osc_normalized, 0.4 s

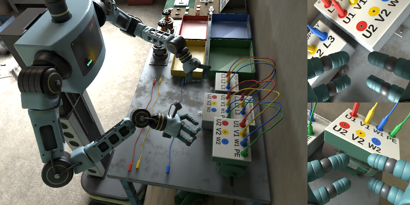R 538 -159 185, 90 15 -40, 30 -89 35, 20, tips 19 -18 109, 19 18 109, -19 18 109, -19 -18 109. L 534 188 94, 62 -35 -70, -70 -64 -31, 20, tips 19 18 109, 19 -19 109, -19 -18 109, -19 18 109. Base. Camera 539 -645 894, -20 63 -75, 97 20 -9

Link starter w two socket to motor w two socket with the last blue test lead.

[-0.172, -0.107, -0.192, -0.216, 0.298, 0.271, 0.63, 0.000, 0.000, 0.000, 0.000, 0.000, 0.000, 0.000, 0.000, 0.000, 0.000, 0.000, 0.000, -0.151, 0.088, -0.091, 0.205, 0.209, -0.215, 0.63, 0.000, 0.000, 0.000, 0.000, 0.000, 0.000, 0.000, 0.000, 0.000, 0.000, 0.000, 0.000, 0.000, 0.000, 0.000]
